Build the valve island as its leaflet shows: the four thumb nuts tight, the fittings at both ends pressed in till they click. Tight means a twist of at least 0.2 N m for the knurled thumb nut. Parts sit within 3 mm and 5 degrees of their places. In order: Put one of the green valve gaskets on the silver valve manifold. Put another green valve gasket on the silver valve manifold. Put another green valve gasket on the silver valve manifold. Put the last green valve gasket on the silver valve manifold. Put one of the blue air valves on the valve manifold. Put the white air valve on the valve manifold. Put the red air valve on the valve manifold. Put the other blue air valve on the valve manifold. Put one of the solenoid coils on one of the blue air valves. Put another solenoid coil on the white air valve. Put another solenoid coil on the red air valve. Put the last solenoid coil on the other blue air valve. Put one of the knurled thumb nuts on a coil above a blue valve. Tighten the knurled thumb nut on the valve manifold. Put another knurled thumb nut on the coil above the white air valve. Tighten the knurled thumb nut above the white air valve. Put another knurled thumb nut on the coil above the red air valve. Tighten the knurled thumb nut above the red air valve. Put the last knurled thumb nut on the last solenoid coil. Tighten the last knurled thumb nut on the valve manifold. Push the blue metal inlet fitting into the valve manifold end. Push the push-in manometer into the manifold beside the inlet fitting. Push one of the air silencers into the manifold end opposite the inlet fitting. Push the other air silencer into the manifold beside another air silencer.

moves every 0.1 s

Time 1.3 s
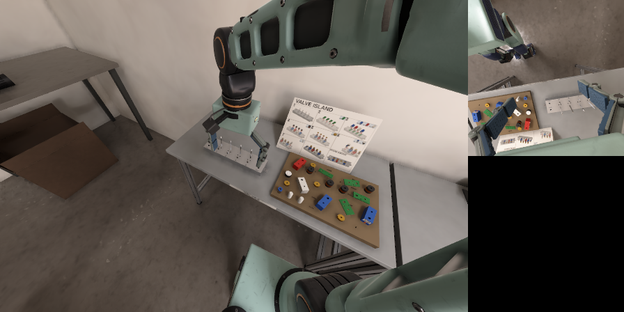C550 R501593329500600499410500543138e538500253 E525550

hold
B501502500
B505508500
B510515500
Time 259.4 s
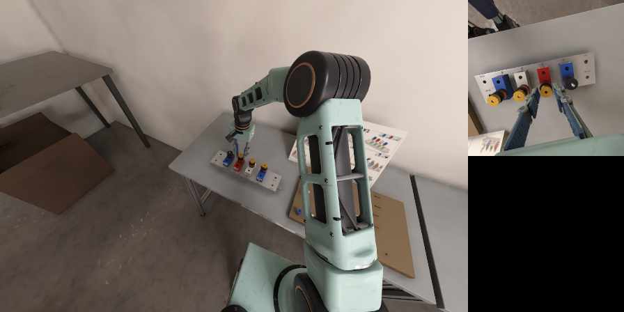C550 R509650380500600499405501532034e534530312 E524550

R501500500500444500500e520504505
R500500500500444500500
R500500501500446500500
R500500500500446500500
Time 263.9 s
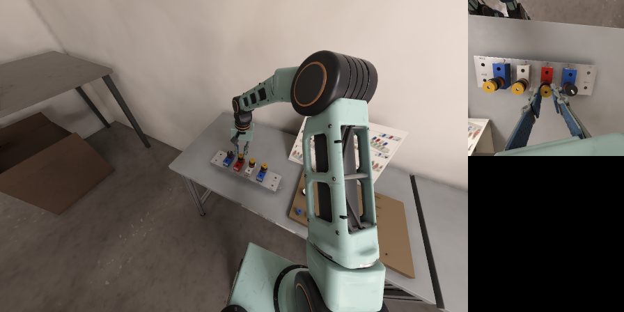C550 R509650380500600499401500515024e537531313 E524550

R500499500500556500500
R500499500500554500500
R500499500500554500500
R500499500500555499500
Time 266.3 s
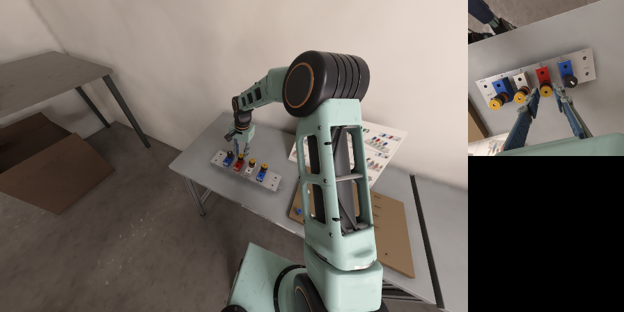C550 R509650380501600500408501540035e535530312 E524550

R500500500499445500500
R500500501500444500500e521506506
R500500500500444500500
R501500500499445500500
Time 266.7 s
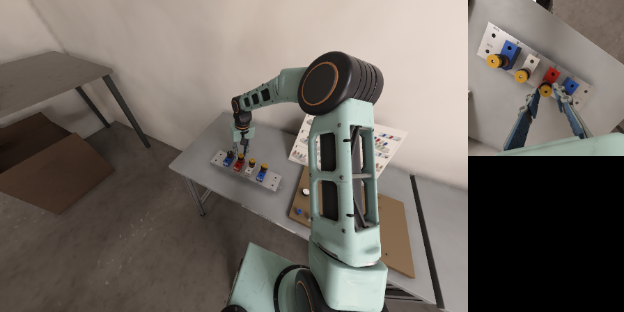C550 R509650380501600500409501459035e543532314 E524550

R500500500499445500500
R500500500500444500500
R500500500500444500500
R500501500499444500500
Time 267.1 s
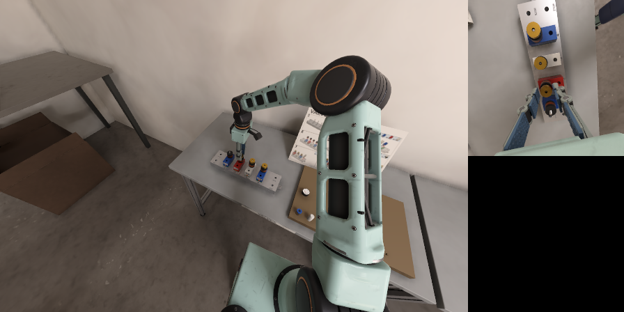C550 R509650380501600500469500405035e549535316 E524550

R500501500499445500500
R500500500500445500500
R500500500500445500500
R500500500500445500500e518512505
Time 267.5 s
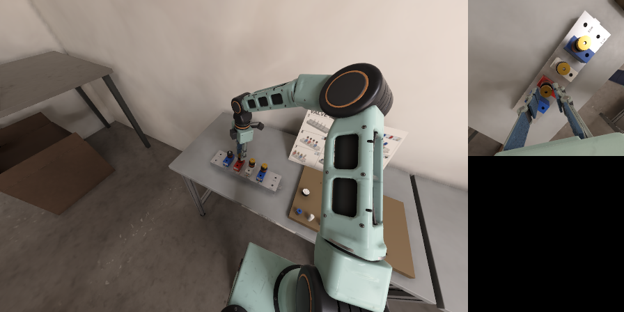C550 R509650380501600499549499413035e556539318 E524550

R500500500500444500500
R501500500500445500500
R500500500499449500500
R500500500499469500500
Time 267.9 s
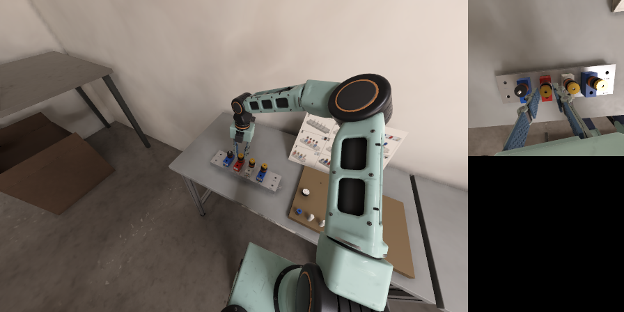C550 R509650380501600499597499476035e562545320 E524550

R500501500500489500500
hold
R500500500500500500482
hold
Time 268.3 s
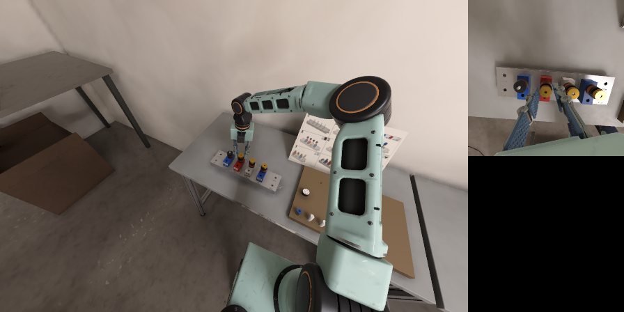C550 R509650380501600499599499486032e563545320 E524550

hold
hold
hold
hold
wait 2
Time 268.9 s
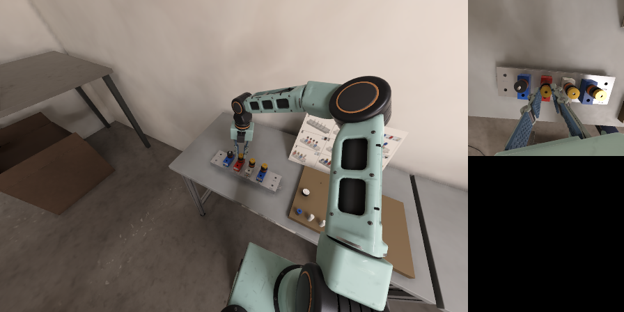C550 R508650380500600499599499486024e563545320 E524550

R501500500500524500500
R501500500500547500500
R501500500500555500500
R500500500500555500500e488490496
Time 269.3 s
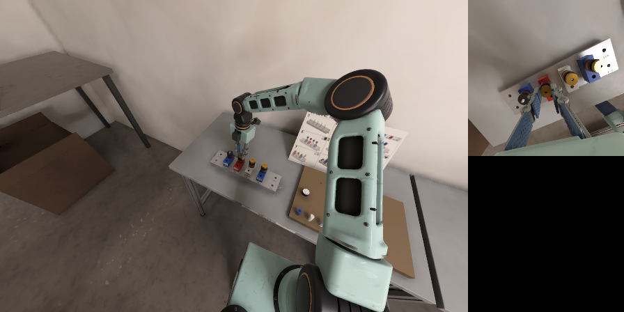C550 R509650380500600499571499429024e559542319 E524550

R500500500500555500500
R500500500500556500500
R500500500500555499500
R500500500500555499500
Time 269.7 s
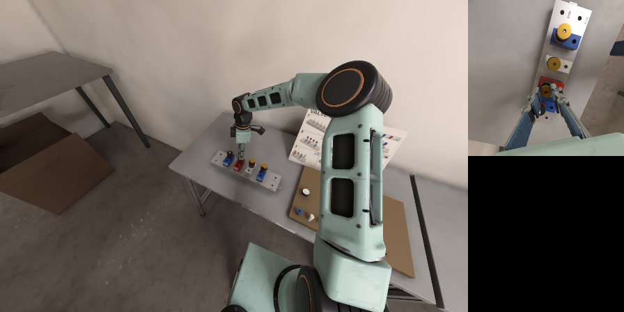C550 R509650380500600499495499400024e553537317 E524550

R500500500500555499500
R500500500500555500500
R500500500500555500500e486493496
R500500500500556499500
